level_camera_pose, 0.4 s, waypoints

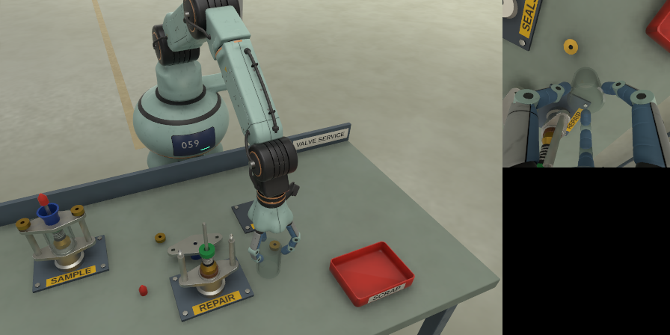R 41 677 577, 0 100 -1, 38 -1 -93, 53, tips 0 -35 146, 30 18 146, -30 16 146. Base. Camera 1566, 0 61 79, 100 0 0
R510669394500600499538499407053t500500500i500500500m500500500 B500500500

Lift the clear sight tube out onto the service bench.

R510671394500600499537499407039i499500500m501500500
